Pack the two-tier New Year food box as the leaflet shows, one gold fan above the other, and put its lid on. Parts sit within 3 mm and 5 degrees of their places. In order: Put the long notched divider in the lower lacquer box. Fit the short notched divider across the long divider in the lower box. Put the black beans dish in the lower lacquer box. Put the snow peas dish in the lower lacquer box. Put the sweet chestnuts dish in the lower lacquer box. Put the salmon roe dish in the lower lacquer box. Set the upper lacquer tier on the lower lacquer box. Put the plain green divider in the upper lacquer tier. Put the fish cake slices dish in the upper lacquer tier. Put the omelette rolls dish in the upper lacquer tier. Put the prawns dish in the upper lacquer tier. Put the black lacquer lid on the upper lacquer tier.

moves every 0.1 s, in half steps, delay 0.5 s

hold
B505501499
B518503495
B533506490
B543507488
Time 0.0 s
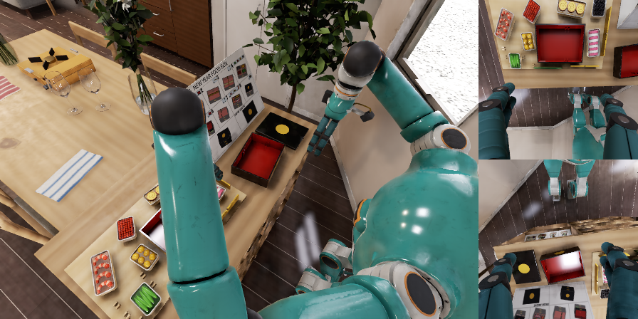C552 R566623368500600500439499421126t500425646i512574647m488574647e604598424 L479614309500600501560500580126t500575645i512426647m488426647e501589245

B543507488
B533506491
B517503495
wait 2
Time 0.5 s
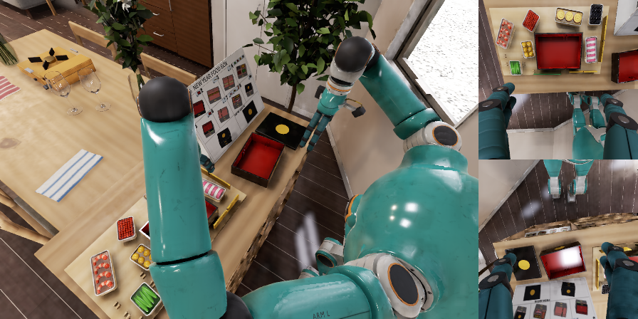C552 R556623375499600500437499422126t500425646i512574647m488574647e596598430 L468614318499600501562500578126t500575645i512426647m488426647e488589254

hold
hold
hold
hold
hold
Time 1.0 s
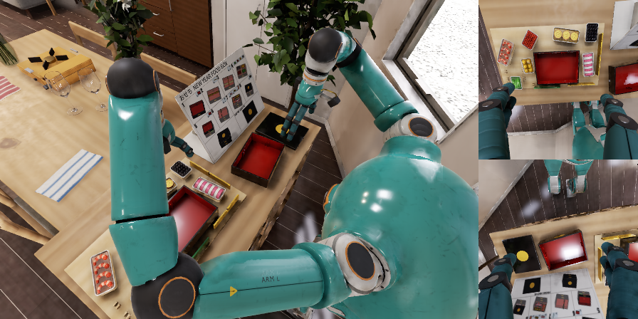C552 R550623381500600500436499423126t500425646i512574647m488574647e590598435 L461613325500600501564500577126t500575645i512426647m488426647e479589261

R510498512t500501500i500499500m500499500e519490506 L502496502500486500500t500499500i500501500m500501500
R521498529t500506503i500495502m500495502e550480516 L501496506500472500500t500494503i500505502m500505502e506486501
R541508551t500503500i500497500m500497500e588476528 L504502511500464500500t500497500i500503500m500503500e512474500
R558524569t500506502i500496502m500496502e620480530 L505508513500458500500t500495501i500504501m500504501e508482502
R564532578t500515503i500489503m500489503e634488525 L505514517500454500500t500486503i500511503m500511503e501494506
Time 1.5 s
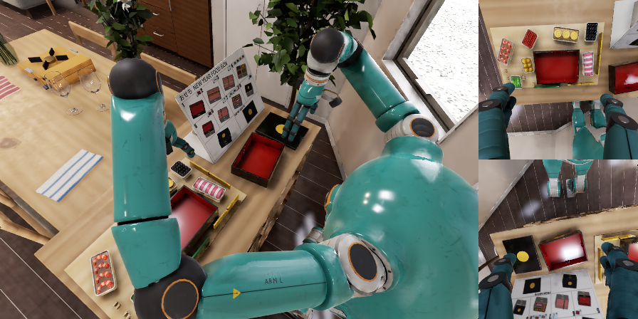C552 R550623381500600500436499423126t500425646i512574647m488574647e590598435 L461614325500600501564500577126t500575645i512426647m488426647e480589261

R565538581t500501499i500498499m500498499e627506519 L504522521500454500500t500498499i500503499m500503499e500498510
R564538578t500498497e616522511 L505528526500456500500t500501497e498502512
R564538578t500496497i500503497m500503497e614524503 L507532528500456500500t500503497i500499498m500499498
R566536579t500501499i500499499m500499499 L508540532500454500500t500499499i500502499m500502499
R564536578500500498500t500504499i500497499m500497499 L509542536500454500500t500496500i500504500m500504500
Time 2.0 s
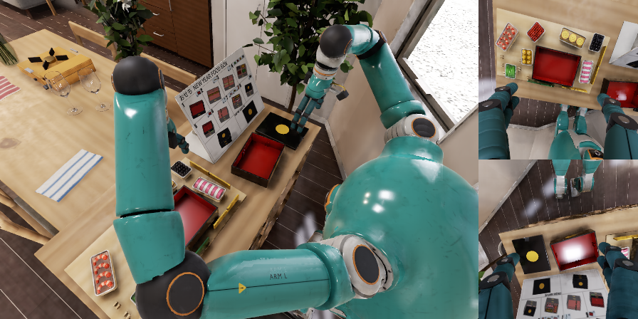C552 R561627396499600500436499423116t500434648i512567649m488567649e616593442 L462615328500600501533500594117t500567648i512433648m488433648e481586262

R564538578t500504500i500496500m500496500 L509544535500456500500t500495500i500504500m500504500
R560536575t500503500i500496500m500496500 L508542532500456500500t500496500i500504500m500504500
R547530559t500502500i500495500m500495500 L507536528500456500500i500504500m500504500
R531522539500500500500t500502500 L507532526500456500500t500494500i500504500m500504500
R516512522t500502500 L505530526500454500500t500497500i500504500m500504500
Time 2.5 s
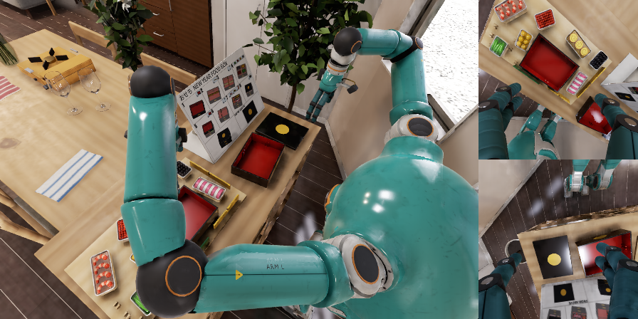C552 R577637415499600499436499423114t500435646i512565647m488565647e642598443 L463623336500600500495500600112t500565646i512436647m488436647e480586265

Rt500505501i500495501m500495501 L505530524500454500500t500494500i500504500m500504500
Rt500501500i500499500m500499500 L505530524502456500500t500493500i500504500m500504500
Rt500505500i500495500m500495500 L505530524500456500500t500495500i500504500m500504500e501498516
Rt500499499i500502499m500502499 L505530526500454500500t500494500i500505500m500505500
L507530526500454500500i500505500m500505500
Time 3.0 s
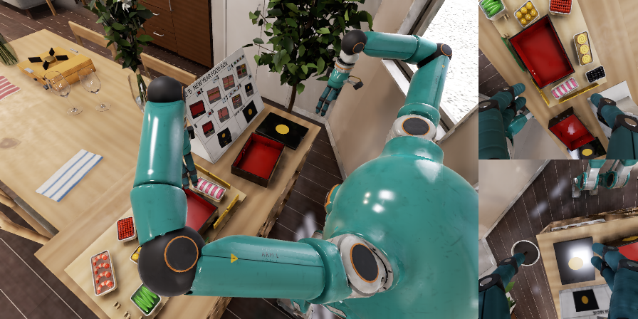C552 R590645432499600499436499423102t500439646i512559647m488559647e664599435 L465635345500600500450500586098t500558646i512443647m488443647e478589272

Ri500503500m500503500 L507532524500456500500t500494500i500505500m500505500
L505530524500456500500t500497500i500505500m500505500
L505530526500454500500t500495500i500505500m500505500
L505530526500454500500i500505500m500505500
L505530524500456500500t500494500i500505500m500505500
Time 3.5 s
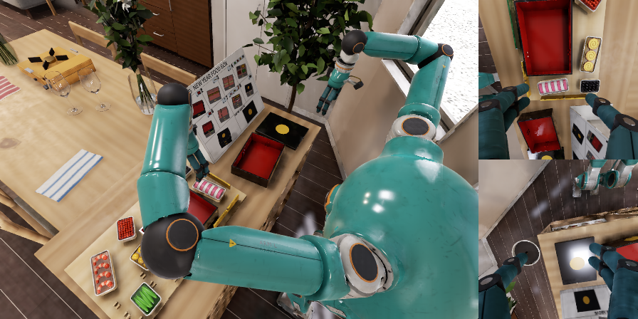C552 R590645432499600499436499423098t500442646i512557646m488557646e664599435 L467643352500600500418500557083t500549646i512449647m488449647e478589277

L507530524500456500500t500496500i500505500m500505500
L507532526500456502500t500496500i500505500m500505500
L507534528500456502500t500496500i500505500m500505500e505500527
L508540532500454500500t500495500i500505500m500505500
L509544536502454500500t500495500i500505500m500505500
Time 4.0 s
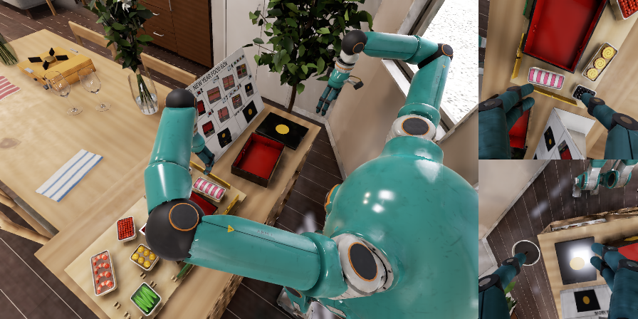C552 R590645432499600499436499423100t500441645i512558647m488558647e664599435 L468651358500600500402500518069t500543646i512457647m488457647e477591284

L509546535500454500500t500495500i500505500m500505500
L508542532500456500500t500495500i500505500m500505500
L507538528500456500500t500495500i500505500m500505500
L507534526500456500500t500495500i500505500m500505500
L506530522500454500500t500494500i500505500m500505500
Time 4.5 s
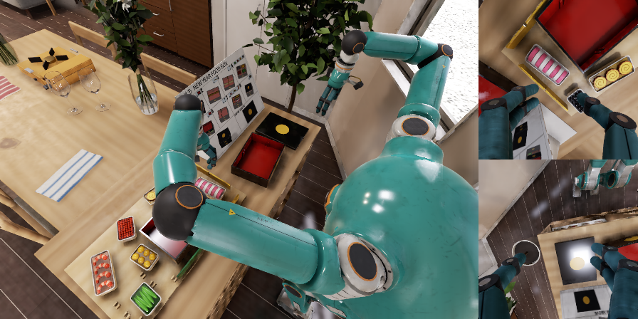C552 R590645432499600499436499423100t500441645i512558647m488558647e664599435 L470662367500600500403500475055t500536646i512464647m488464647e478593293

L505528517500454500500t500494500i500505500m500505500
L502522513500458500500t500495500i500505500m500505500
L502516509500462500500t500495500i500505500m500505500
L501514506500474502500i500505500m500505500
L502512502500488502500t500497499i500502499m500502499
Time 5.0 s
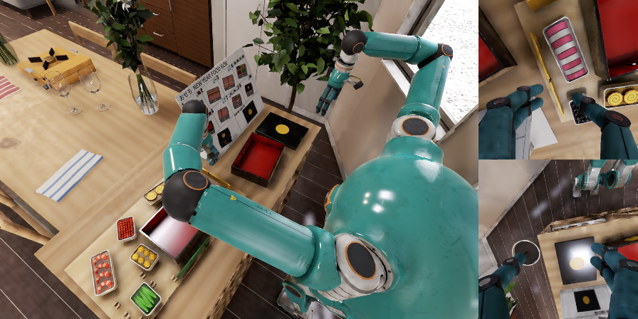C552 R590645432499600499436499423100t500441645i512558647m488558647e664599435 L472672375501600500422500437040t500528646i512471647m488471647e479597302

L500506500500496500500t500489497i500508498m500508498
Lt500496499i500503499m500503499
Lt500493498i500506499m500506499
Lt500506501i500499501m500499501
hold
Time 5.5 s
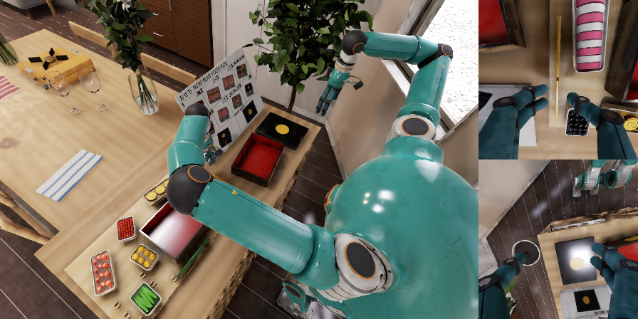C552 R590645432499600499436499423100t500441645i512558647m488558647e664599435 L473677377500600500444500417027t500521646i512478647m488478647e480599305

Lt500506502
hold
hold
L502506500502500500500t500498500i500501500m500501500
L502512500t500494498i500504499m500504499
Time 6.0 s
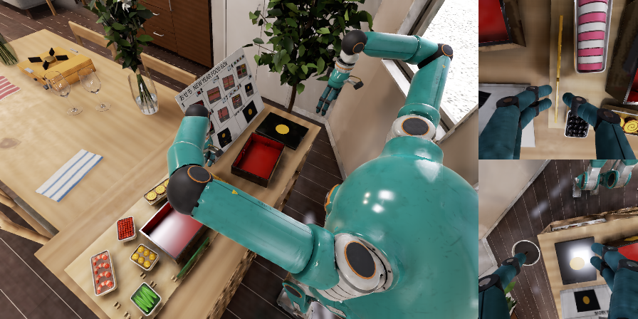C552 R590645432499600499436499423100t500441645i512558647m488558647e664599435 L473677377500600500444500417020t500519644i512481646m488481646e480599305

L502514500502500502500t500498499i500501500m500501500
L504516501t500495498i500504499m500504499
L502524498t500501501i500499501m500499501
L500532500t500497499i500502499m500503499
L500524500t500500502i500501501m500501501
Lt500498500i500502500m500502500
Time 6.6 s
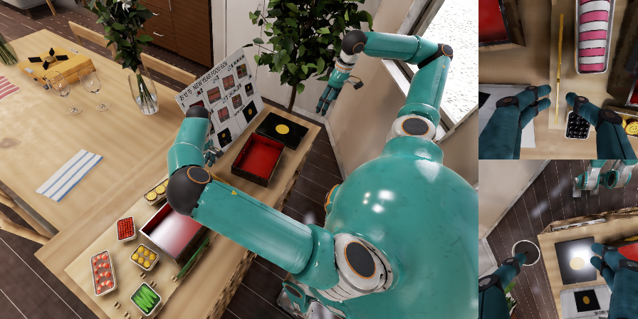C552 R590645432499600499436499423100t500441645i512558647m488558647e664599435 L473678377500600501444501417020t500519645i512482646m488482646e479600304

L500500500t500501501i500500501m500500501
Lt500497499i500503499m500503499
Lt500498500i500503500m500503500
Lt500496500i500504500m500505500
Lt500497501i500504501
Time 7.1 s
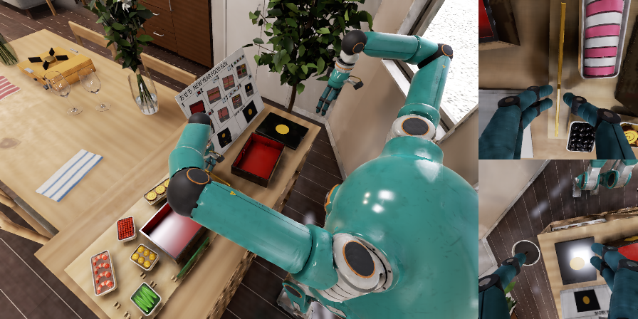C552 R590645432499600499436499423100t500441645i512558647m488558647e664599435 L473685377499600501444500417014t500516645i512484646m488484646e479602305

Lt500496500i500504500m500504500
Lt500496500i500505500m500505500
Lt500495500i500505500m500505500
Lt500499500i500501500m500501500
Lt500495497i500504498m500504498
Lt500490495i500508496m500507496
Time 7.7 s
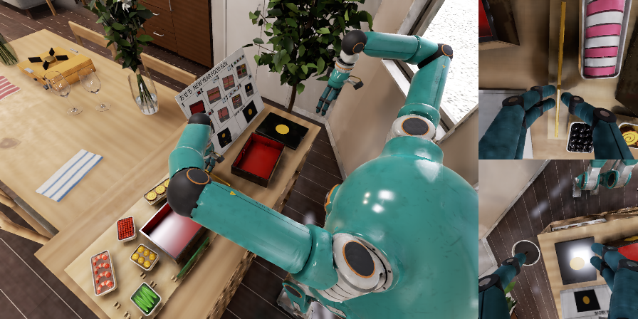C552 R590645432499600499436499423100t500441645i512558647m488558647e664599435 L473684377499600501444500417006t500512645i512489647m488489646e479602305

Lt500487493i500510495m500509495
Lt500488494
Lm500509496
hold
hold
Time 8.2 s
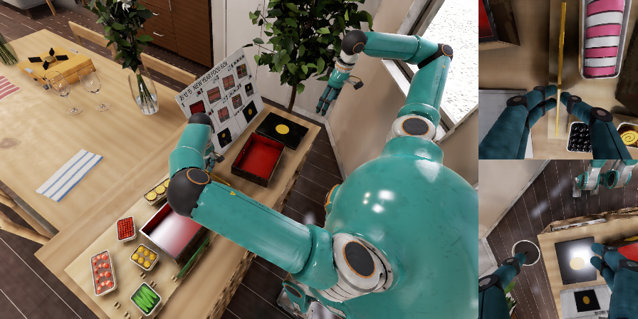C552 R590645432499600499436499423100t500441645i512558647m488558647e664599435 L473684377499600501444500417001t500510645i512491647m488492647e479602305

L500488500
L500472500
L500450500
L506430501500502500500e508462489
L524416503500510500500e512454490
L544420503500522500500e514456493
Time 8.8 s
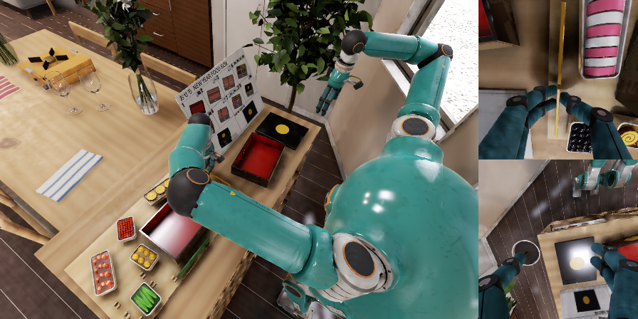C552 R590645432499600499436499423100t500441645i512558647m488558647e664599435 L473684377499600501444500417000t500509645i512492646m488492646e479602305

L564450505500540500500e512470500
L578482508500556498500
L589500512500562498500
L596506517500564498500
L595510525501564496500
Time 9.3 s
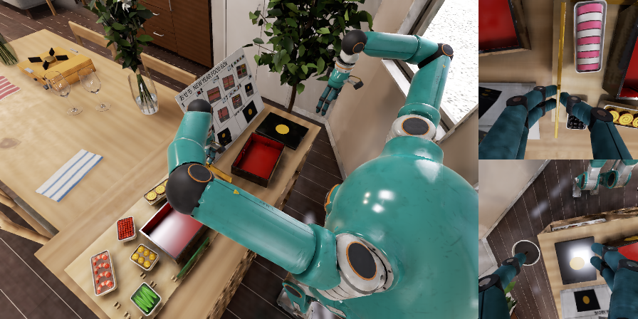C552 R590645432499600499436499423100t500441645i512558647m488558647e664599435 L477667377499600501440501420000t500509645i512492646m488492646e481592303

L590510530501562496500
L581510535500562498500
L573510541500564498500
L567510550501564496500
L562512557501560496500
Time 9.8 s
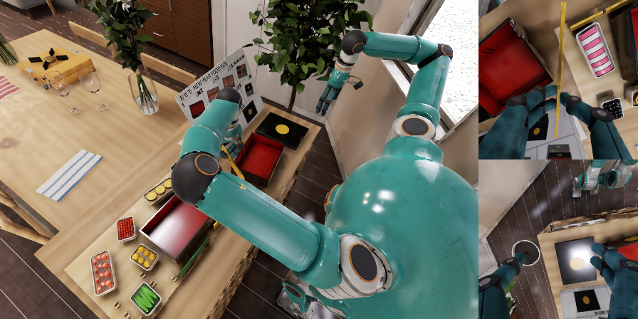C552 R590645432499600499436499423100t500441645i512558647m488558647e664599435 L500664381501600502407501463000t500509645i512492646m488492646e484591309

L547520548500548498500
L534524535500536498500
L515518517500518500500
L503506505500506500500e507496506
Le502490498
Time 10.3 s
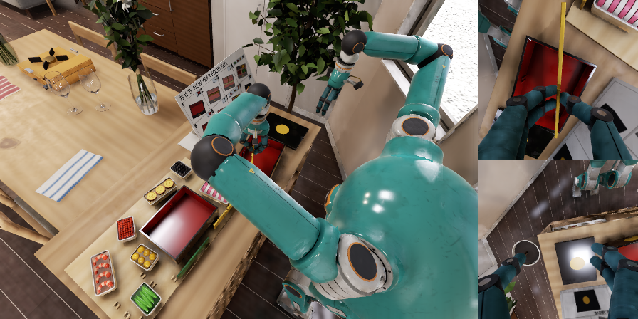C552 R590645432500600499436499423100t500441645i512558647m488558647e664599435 L521666393504600501403504522000t500509645i512492646m488492646e492597325

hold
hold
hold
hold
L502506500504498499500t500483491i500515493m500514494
